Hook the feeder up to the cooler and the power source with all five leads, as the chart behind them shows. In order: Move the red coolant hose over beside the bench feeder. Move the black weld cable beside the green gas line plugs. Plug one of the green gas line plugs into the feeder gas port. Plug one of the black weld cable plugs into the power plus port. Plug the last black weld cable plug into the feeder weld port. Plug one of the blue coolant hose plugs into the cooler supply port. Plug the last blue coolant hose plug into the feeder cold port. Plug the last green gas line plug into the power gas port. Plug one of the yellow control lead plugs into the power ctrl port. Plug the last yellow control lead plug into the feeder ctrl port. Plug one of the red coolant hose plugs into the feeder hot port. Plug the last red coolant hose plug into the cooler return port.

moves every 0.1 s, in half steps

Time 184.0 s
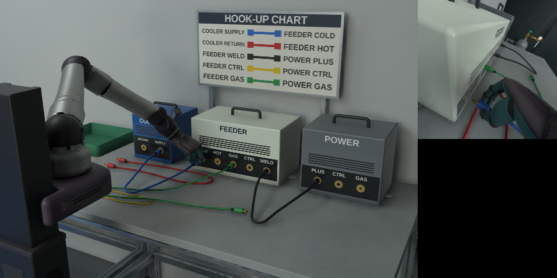C518 R483668691515595527588499453013t515532624i525559625m507559625r490543556l478541551e387570650

hold
hold
hold
hold
hold
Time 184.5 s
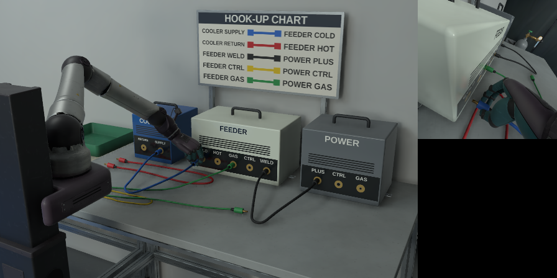C518 R483668691515595527588499453013t515532624i525559625m507559625r490543556l478541551e387570650

hold
hold
hold
hold
hold
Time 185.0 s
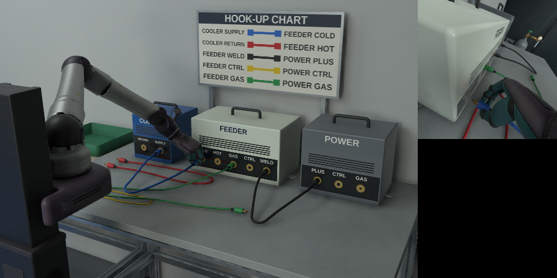C518 R483669691515595527588499453013t515532624i525559625m507559625r490543556l478541551e387570650

hold
hold
hold
hold
hold
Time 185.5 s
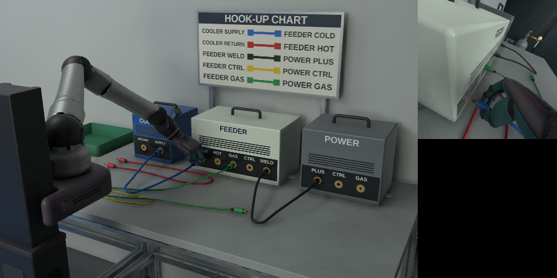C518 R483669691515595527588499453013t515532624i525559625m507559625r490543556l478541551e387570650

hold
hold
hold
hold
hold
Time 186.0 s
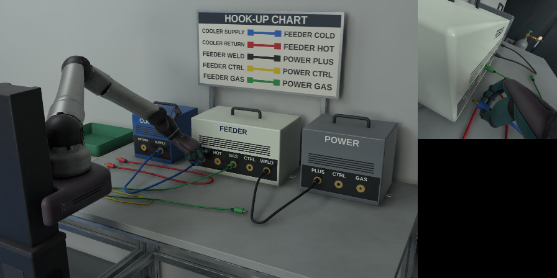C518 R483669691515595527588499453013t515532624i525559625m507559625r490543556l478541551e387570650

hold
hold
hold
hold
hold
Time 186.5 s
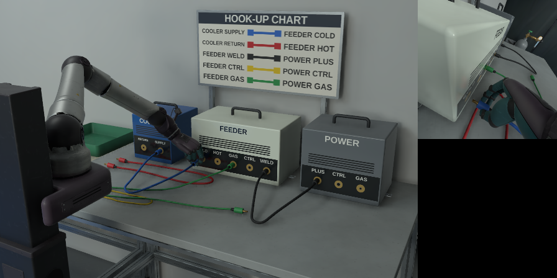C518 R483669691515595527588499453012t515532624i525559625m507559625r490543556l478541551e387570650

hold
hold
hold
hold
hold
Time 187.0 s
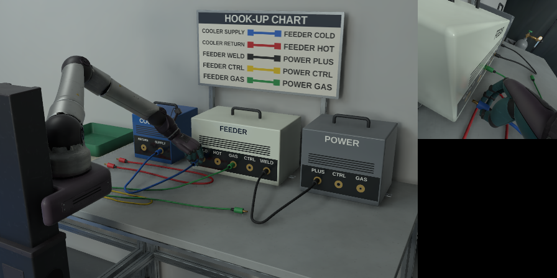C518 R483669691515595527588499453012t515532624i525559625m507559625r490543556l478541551e387570650

hold
hold
hold
hold
hold
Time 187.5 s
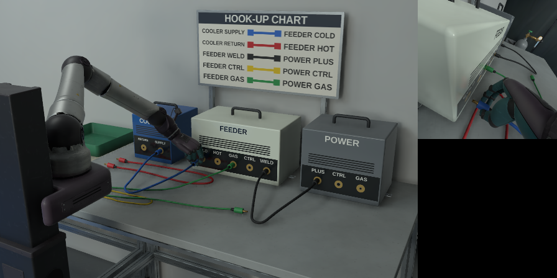C518 R483669691515595527588499453012t515532624i525559625m507559625r490543556l478541551e387570650

hold
hold
Rt504526490i497488496
hold
hold
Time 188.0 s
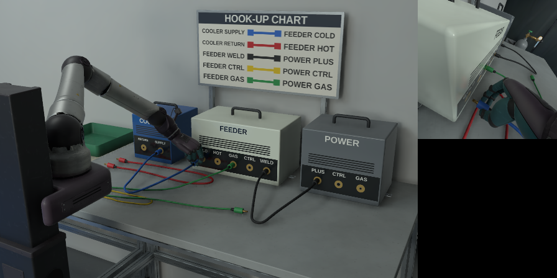C518 R483669691515595527588499453012t517532624i525560626m507559625r490543556l478541551e387570650

hold
hold
hold
Rt501525490i497486495
hold
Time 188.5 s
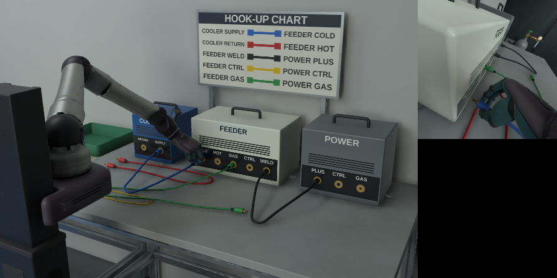C518 R483668691515595527588499453012t517532624i525560626m507559625r490543556l478541551e387570650

hold
hold
hold
hold
hold
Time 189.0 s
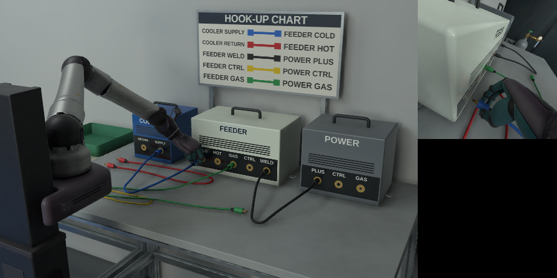C518 R483669691515595527588499453012t516532624i525560626m507559625r490543556l478541551e387570650

hold
hold
hold
hold
Rt500525490i497487495
hold
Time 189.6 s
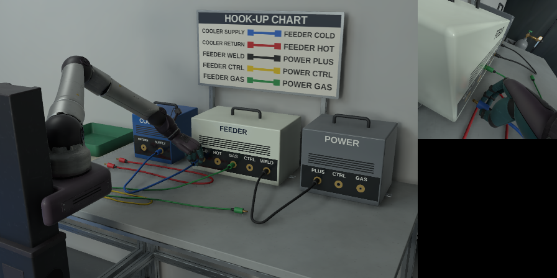C518 R483669691515595527588499453012t516532624i525560626m507559625r490543556l478541551e387570650

hold
R506496498502490500500
R508494498502482500500
R508492498502482500500
hold
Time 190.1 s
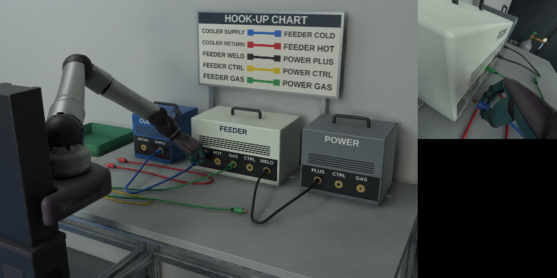C518 R484668691514595529591499459012t515532624i524559626m507559625r490543556l478541551e389568649

hold
hold
hold
hold
hold
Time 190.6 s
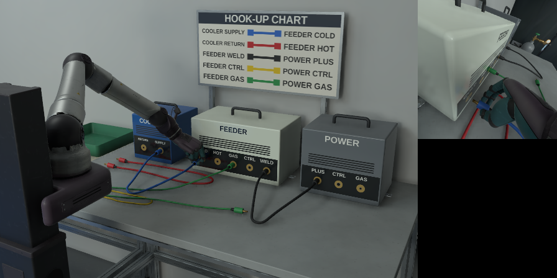C518 R484668691513595529592499461012t515532624i524559626m507559625r490543556l478541551e389567649

hold
R504500504502504500500
R508502512506508498500
R510502514
R510502512504506498500
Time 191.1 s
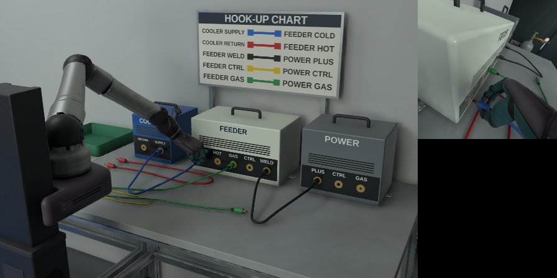C518 R485668692515594530591499458012t515532624i524559626m507559625r490543556l478541551e389569649

R508498510
R508498508
hold
hold
hold
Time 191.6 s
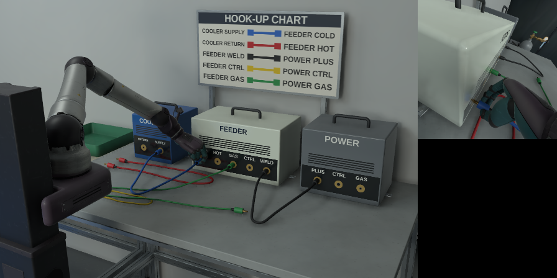C518 R486668694516594531590499457012t515532624i524559626m507559625r490543556l478541551e390570650

hold
hold
Rm499488494
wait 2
R502498502
R504498506
R508498508
R508498510
R506498510
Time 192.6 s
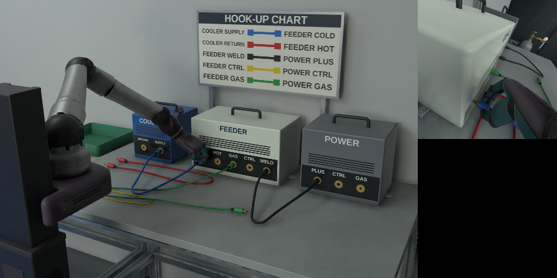C518 R487668695516594530590499457012t514532624i524559625m507559625r490543556l478541551e390571650

Rt503525491i498489497
hold
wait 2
R496496502498504502500t505526490i498490496
R492496496496508504500
R492496496496508504500
